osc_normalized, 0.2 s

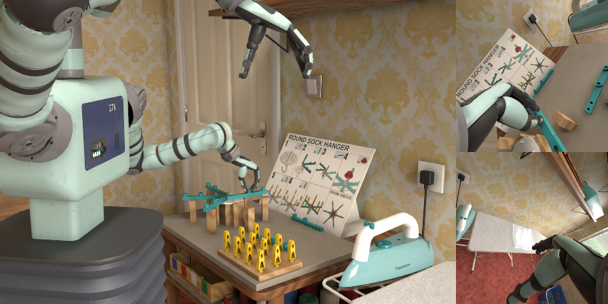R 453 -147 538, 0 0 -100, 100 0 0, 81, tips 13 -10 103, 18 89 104, 3 90 105. L 301 493 154, -1 -1 -100, -83 -55 1, 7, tips 13 -30 104, 18 -49 105, 3 -50 105. Base. Camera 534 -905 567, -20 96 -20, 98 20 -3

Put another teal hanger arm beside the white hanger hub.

[0.000, 0.003, -0.001, 0.000, 0.000, 0.000, -1.00, 0.000, 0.000, 0.000, 0.000, 0.000, 0.000, 0.000, 0.000, 0.000, 0.028, 0.272, 0.057, 0.002, -0.008, -0.187, 1.00, 0.000, 0.000, 0.000, 0.000, 0.000, 0.000, 0.000, 0.000, 0.000, 0.000, 0.000, 0.000]
